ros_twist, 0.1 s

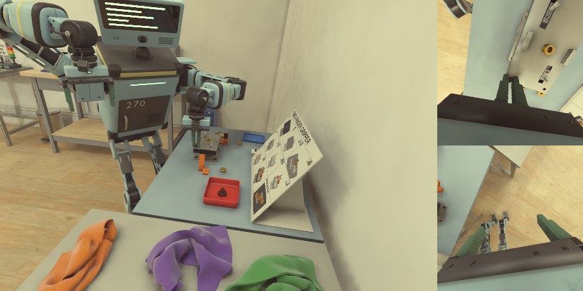R 407 -288 293, 0 0 -100, 0 -100 0, 110. L 476 71 91, 0 0 -100, 63 78 0, 8. Base. Camera 1218 -418 531, -69 57 -45, 61 79 7

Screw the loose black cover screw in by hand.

right_twist: {linear: {x: 0.000, y: 0.000, z: 0.000}, angular: {x: 0.00, y: 0.00, z: 0.00}}
right_gripper: {position: 0.110}
left_twist: {linear: {x: 0.000, y: 0.001, z: -0.003}, angular: {x: 0.00, y: 0.00, z: -0.08}}
left_gripper: {position: 0.018}
cmd_vel: {linear: {x: 0.000, y: 0.000}, angular: {z: 0.00}}
